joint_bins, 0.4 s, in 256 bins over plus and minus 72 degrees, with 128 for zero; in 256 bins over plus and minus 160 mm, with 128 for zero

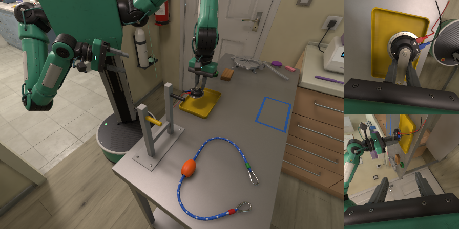R joints 43 7 -47 122 -116 71 82, 416 165 201, -1 91 -41, -1 -41 -91, 60. L joints -29 130 -1 109 -60 50 -26, 494 482 86, -1 -1 -100, -69 -73 1, 19. Torso joints 655. Camera 1074 245 505, -71 13 -70, 20 98 -2

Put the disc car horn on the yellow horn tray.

128 128 128 128 128 128 128 139 116 125 129 123 124 121 126 0 128
